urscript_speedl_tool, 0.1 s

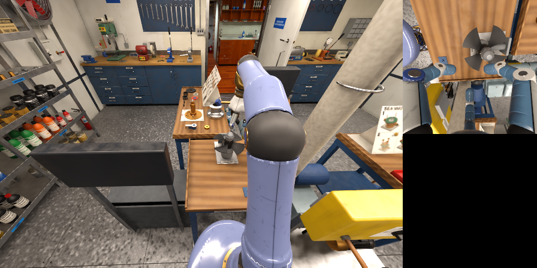R 158 387 506, 0 100 1, 54 -1 84, 57, tips 0 -36 138, 32 18 138, -32 18 139. Base. Camera 682, 0 66 76, 100 0 0

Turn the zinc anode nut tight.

speedl(in_tool([-0.030, -0.043, -0.056, 0.00, 0.00, 0.00]), a=5)
rq_move(152)
set_thumb([0.000, -0.007, 0.011])
set_index([0.000, 0.000, 0.000])
set_middle([0.000, 0.000, 0.000])
set_base([0.000, 0.000, 0.00])
